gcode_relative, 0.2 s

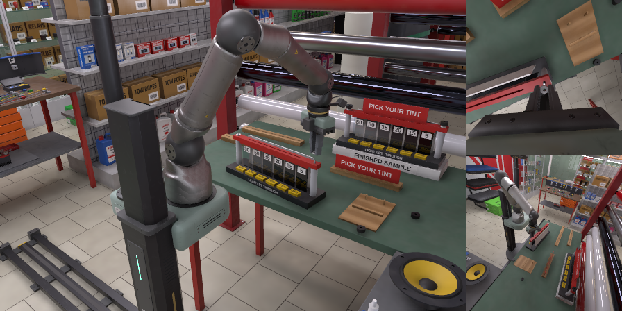R 368 -251 191, 0 1 -100, -38 -92 0, 16. Base. Camera -654 -767 715, 69 58 -43, 63 -78 -4

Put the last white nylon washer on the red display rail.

G91 G1 X-0.4 Y-0.9 Z-9.0 A0.0 B0.0 C0.0 S0.0
